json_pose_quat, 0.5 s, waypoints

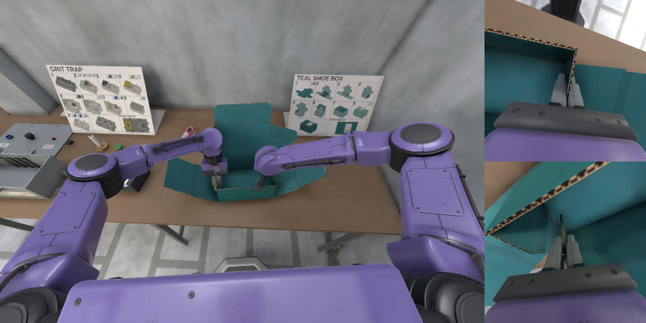R 509 -125 886, 40 -11 -91, 27 96 0, 12. L 451 82 864, -44 -3 -90, -5 100 0, 6. Base. Head -3 56. Camera 118 -3 1537, 56 -3 -83, -5 -100 0
{"right": {"position": [0.509, -0.125, 0.886], "rotation": [0.208, 0.131, 0.969, -0.026], "gripper": 0.012}, "left": {"position": [0.451, 0.082, 0.864], "rotation": [0.226, 0.025, -0.974, 0.007], "gripper": 0.006}, "base": [0.000, 0.000, 0.000], "head": [-0.049, 0.981]}

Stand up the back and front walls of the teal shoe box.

{"right": {"position": [0.509, -0.123, 0.913], "gripper": 0.017}, "left": {"position": [0.451, 0.083, 0.859], "rotation": [0.236, 0.025, -0.971, 0.007], "gripper": 0.000}, "base": [0.000, 0.000, 0.001]}
